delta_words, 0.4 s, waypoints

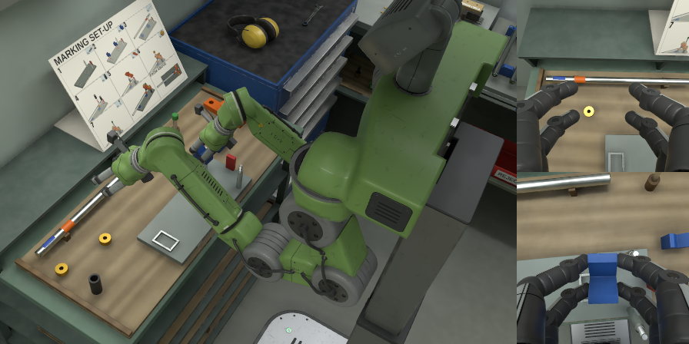R -42 1144 1072, -34 91 23, 57 0 82, 24, tips 18 -20 146, 18 20 146, -18 20 146, -18 -20 146. L -250 1047 884, -56 76 34, 51 0 86, 54, tips 18 35 147, 18 -35 147, -18 -35 147, -18 35 147. Base. Camera 1315, 7 75 66, 100 -10 0

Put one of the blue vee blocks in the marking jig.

R right 14 down 77 near 48 ccw 4 close 15t500522490i500470485m500470485r500530485 L right 0 open 1t500500500i500500500m500500500r500500500 B500500500
